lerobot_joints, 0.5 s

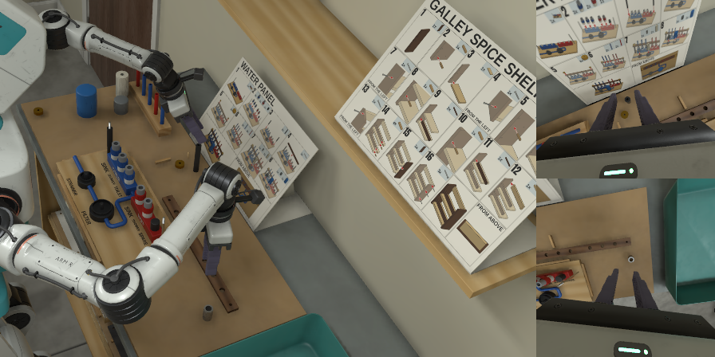R joints 115 62 -100 94 -77 102 -131, 456 -367 203, -1 -1 -100, -29 -96 1, 33. L joints 99 24 -94 80 78 -70 45, 642 82 160, 47 -12 -88, -25 -97 0, 41. Torso joints 367. Base. Camera -77 -1211 1452, 44 57 -69, 87 -48 15
{"right_j1.pos": 115.3, "right_j2.pos": 62.0, "right_j3.pos": -100.0, "right_j4.pos": 94.1, "right_j5.pos": -77.4, "right_j6.pos": 101.9, "right_j7.pos": -130.6, "right_grip.pos": 26, "left_j1.pos": 99.2, "left_j2.pos": 24.3, "left_j3.pos": -93.7, "left_j4.pos": 80.4, "left_j5.pos": 78.3, "left_j6.pos": -70.2, "left_j7.pos": 44.7, "left_grip.pos": 32, "t1.pos": 366.6, "forward.pos": 0.0, "left.pos": 0.0, "turn_left.pos": 0.0}

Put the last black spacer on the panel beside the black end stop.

{"right_j1.pos": 115.3, "right_j2.pos": 62.0, "right_j3.pos": -100.0, "right_j4.pos": 94.0, "right_j5.pos": -77.3, "right_j6.pos": 102.0, "right_j7.pos": -130.6, "right_grip.pos": 26, "left_j1.pos": 98.0, "left_j2.pos": 23.8, "left_j3.pos": -95.4, "left_j4.pos": 79.9, "left_j5.pos": 76.8, "left_j6.pos": -67.2, "left_j7.pos": 45.5, "left_grip.pos": 32, "t1.pos": 366.2, "forward.pos": -0.1, "left.pos": 0.0, "turn_left.pos": 0.0}
